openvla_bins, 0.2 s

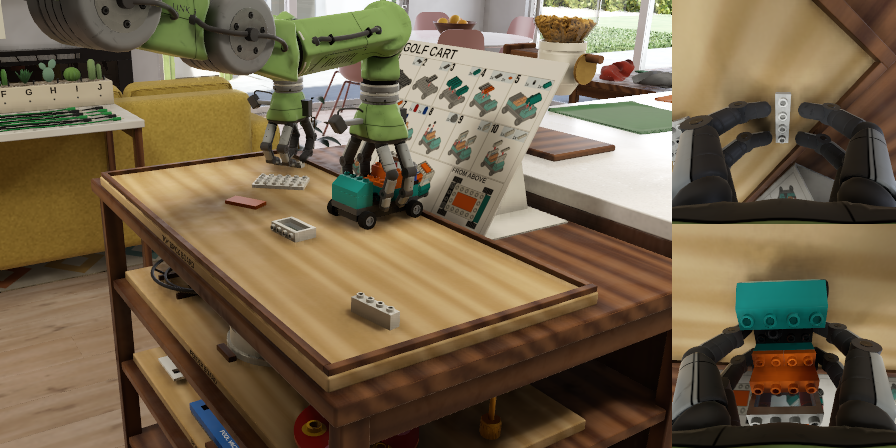R 65 -48 1179, -1 94 33, -59 -27 76, 64, tips 19 -42 147, 18 38 147, -18 39 147, -18 -38 147. L -93 -121 1482, 0 94 34, 45 -30 84, 26, tips 18 21 131, 18 -21 130, -18 -21 131, -18 21 131. Base. Camera 404, 1 -94 -34

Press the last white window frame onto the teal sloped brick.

128 131 129 128 128 128 93 128 133 128 128 132 128 128 130 128 128 123 128 128 128 128 128 128 128 53 128 128 128 128 128 128 128 128 128 128 128 128 128 128 128
